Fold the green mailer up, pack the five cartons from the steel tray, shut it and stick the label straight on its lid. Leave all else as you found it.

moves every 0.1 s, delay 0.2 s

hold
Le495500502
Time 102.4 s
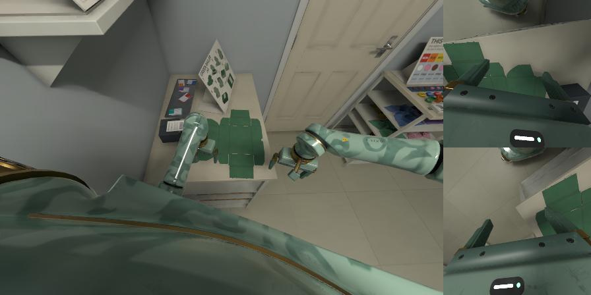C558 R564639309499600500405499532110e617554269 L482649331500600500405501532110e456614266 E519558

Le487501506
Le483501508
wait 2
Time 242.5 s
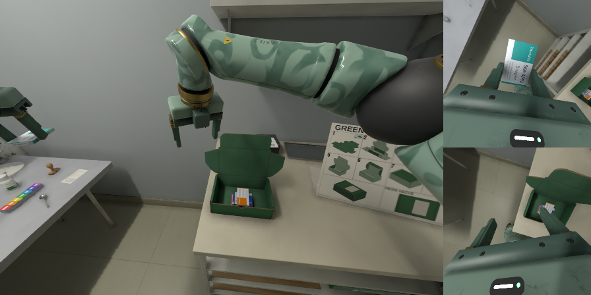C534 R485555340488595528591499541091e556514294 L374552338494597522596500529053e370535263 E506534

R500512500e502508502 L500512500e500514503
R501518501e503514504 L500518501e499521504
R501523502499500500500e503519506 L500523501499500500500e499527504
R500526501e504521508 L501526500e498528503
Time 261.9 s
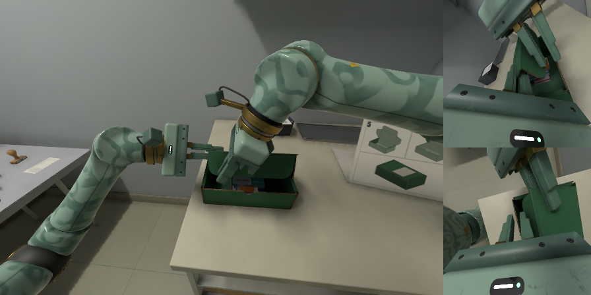C534 R502561309458591504510501599014e593523286 L503555324596518519495584446006e409595278 E506534

R499504489 L500513492515502498500
R499496484 L500511493512502499500
R504480485 L500507496507501500500
R511468491
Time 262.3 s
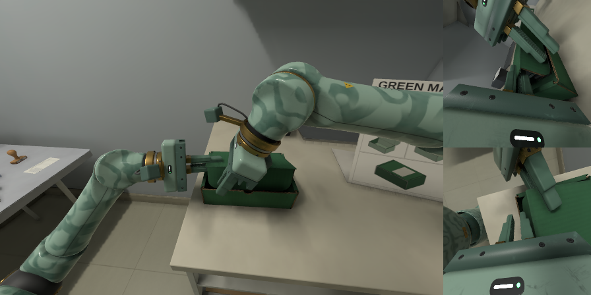C534 R501565304458591504511500599014e594524285 L502561321597509522498595470006e407601271 E506534

R521467504 L500501499
R528473517
R529488531
R525502538
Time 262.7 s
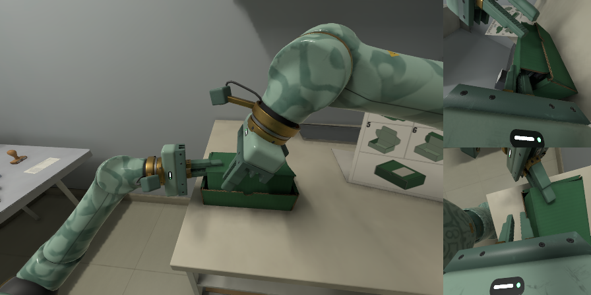C534 R509552305458591504511500599014e599519281 L502562321597509522497596472006e407601270 E506534

R516507528
R507505513
hold
R500500500
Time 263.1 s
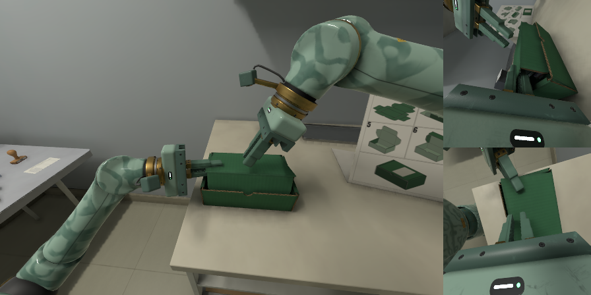C534 R516553316458591504510501599014e601521280 L502562321597509522497596472006e407601270 E506534

hold
hold
R501503501
R502507502500499500500
R502509502500498500500
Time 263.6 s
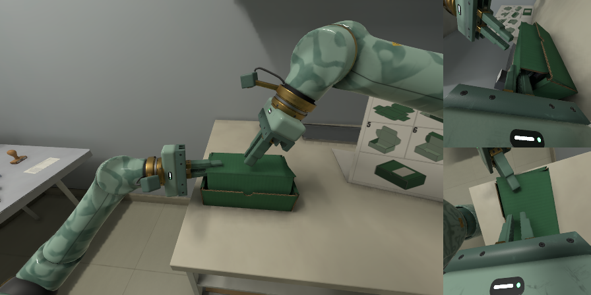C534 R517554317458591504510500599014e601521280 L502562321597509522497596472006e407601270 E506534

R502509502
hold
R501501500
hold
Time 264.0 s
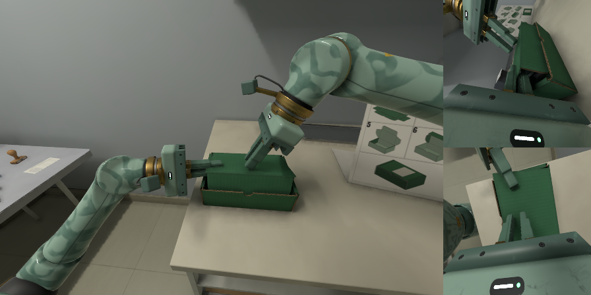C534 R518558318458591503509501600014e602523281 L502562321597509522497596472006e407601270 E506534

hold
L499499499500500499518
hold
L500499499
hold
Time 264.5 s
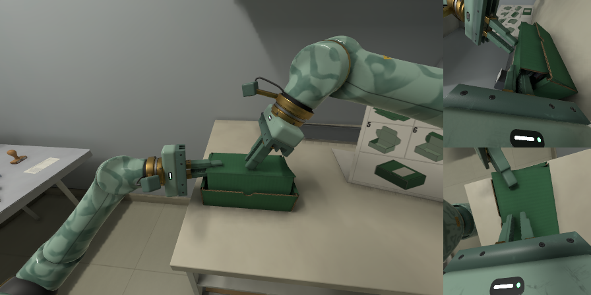C534 R518558318458591503509501600014e602523281 L502562321597509522497596472024e407601270 E506534

L499499499
L492499498
L484498496
L476497494
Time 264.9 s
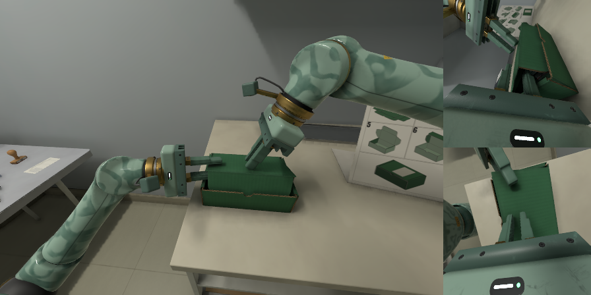C534 R518558318458591503509500600014e602523281 L501562321597509522498596472024e406601270 E506534

L471496493
L467494492e481497482
R499501499 L464491491
R499506497 L461489491
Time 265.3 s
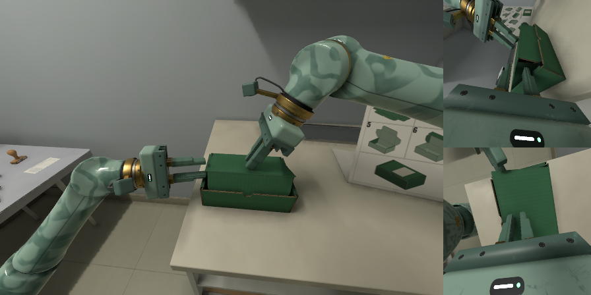C534 R518558318458591503509501600014e602523281 L489560318597509522498596472024e398600263 E506534

R499511494 L461488491
R499513494 L473491493
R500513495 L488496496
R500513498
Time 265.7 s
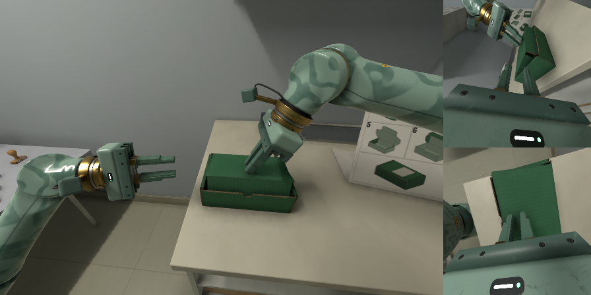C534 R517562316458591503509500600014e603525281 L474556315597509522498596472024e390596256 E506534

R500512499
R500509500 L500499500
R500506500
hold
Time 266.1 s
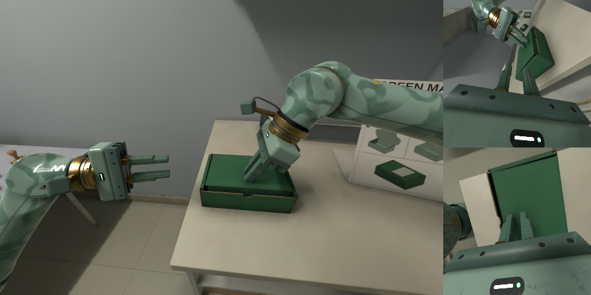C534 R517566316458591503509500600014e604528281 L473556315597509522498596472024e389596255 E506534

R500499499
R500486499
R500474499
R500474499
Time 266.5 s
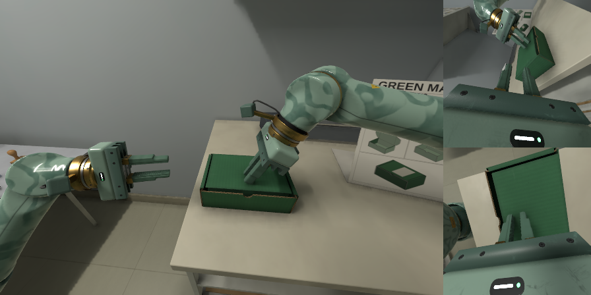C534 R517565316458591503509501600014e604527281 L473556315597509522498596472024e389596255 E506534

R500483500
R500492500
hold
hold
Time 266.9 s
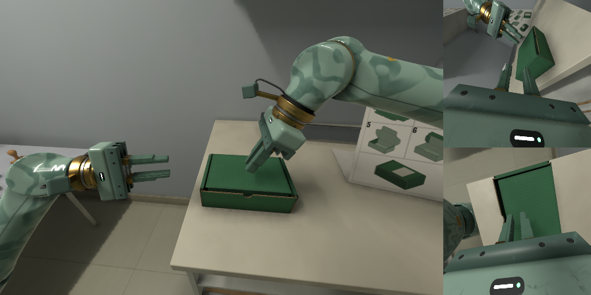C534 R518557316458591503509501600014e603523280 L473556315597509522498596472024e389596255 E506534

hold
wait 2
R516495505508503499526 L503501507483495508486
R533489513515506499500 L506502516465490517500e485459538
R552483520517508499500 L509501524459488520500e498452555
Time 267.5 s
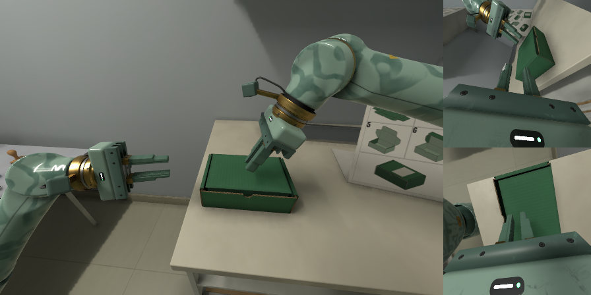C534 R522556318459591512512492599039e605523279 L474556317595520524492589456010e388593258 E506534

R563481527517508498500 L510500531459487520500e513451561
R562483534517508498500 L511499533458487521500e524448562
R554486541518507496500 L511497530458487521500e532447556
R542494549518505490500 L507498521461488520500e531452543
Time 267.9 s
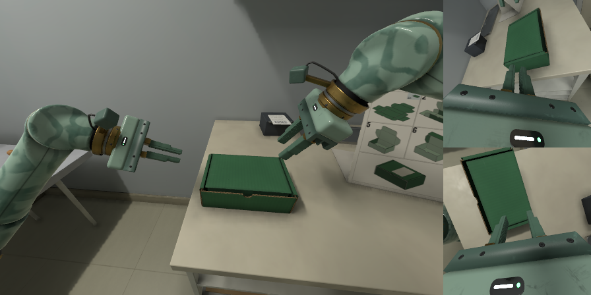C534 R547549331464585539523468592040e619523266 L479557330579560513483542411010e391572283 E506534

R531501555519503483500 L503499511466489517500e527461530
R523508559520503478500 L501499504479493511500
R520512561520503477500
R517515561518502479500
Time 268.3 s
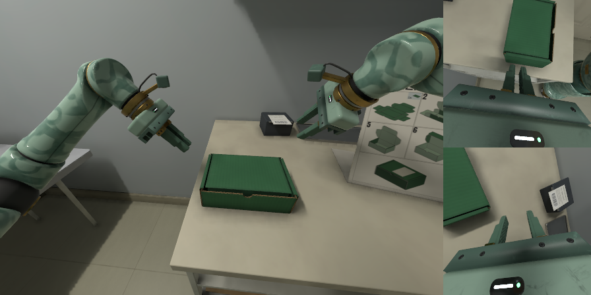C534 R559550352482578560517442580040e617522268 L480556334564576494491500400010e402556296 E506534

R513519558516501482500
R508523550511501489500
R502525540
R499518523
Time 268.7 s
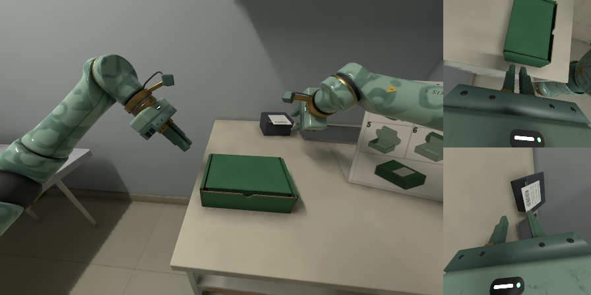C534 R565558376501565576502424565040e608527277 L480556334564577494491500400010e403556296 E506534

hold
R499500500
hold
R499500500500500499500
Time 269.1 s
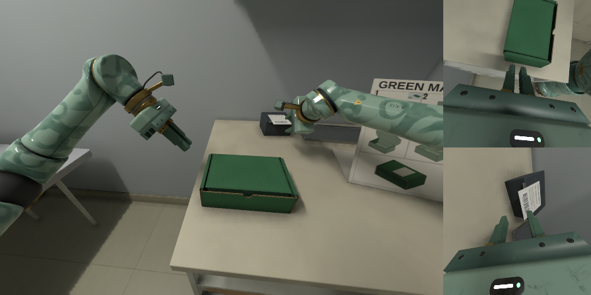C534 R565562383502564576502424564040e605530281 L480556334564577494491500400010e402556296 E506534

hold
R499501505
R499505517500499500500
R498507524500498500500
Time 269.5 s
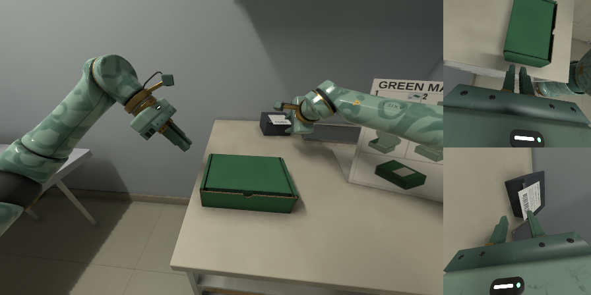C534 R564563384503564576501424564040e604530282 L480556334564577494491500400010e402556296 E506534

R498505524
R499501518
R500500510
R500499505
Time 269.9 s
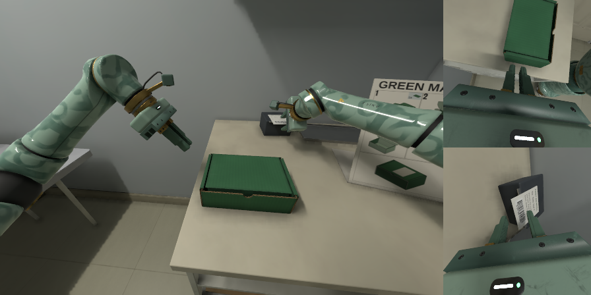C534 R564565394501565576500424565040e596533287 L480556334564577494491500400010e403556296 E506534

hold
hold
hold
R500499499500500500460
hold
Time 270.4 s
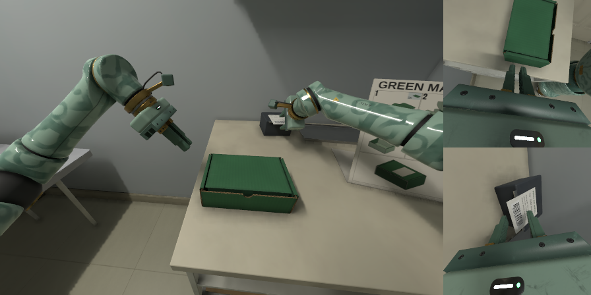C534 R564565395501565576500424565040e594534287 L480556334564577494491500400010e402556296 E506534

hold
hold
R500504501
R500498501 L500500501
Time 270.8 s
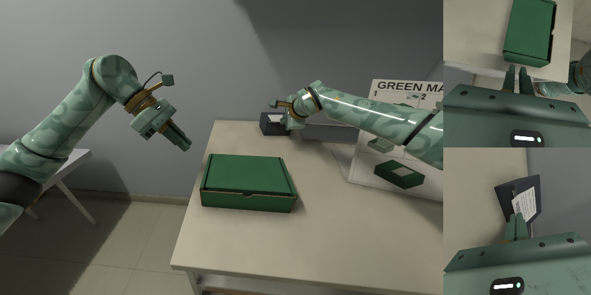C534 R564564395501564577501423564001e595533288 L480556334564577494491500400010e403556297 E506534

R499492503
R499486504
R499478506
R499472511
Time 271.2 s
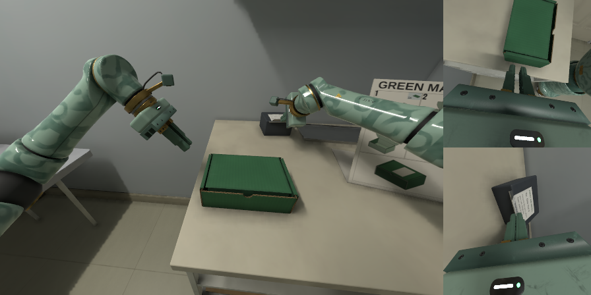C534 R564562395501564576501424564000e593531288 L480556334564577494491500400010e402556296 E506534

R500470511
R500468507
R500468499
R500472486
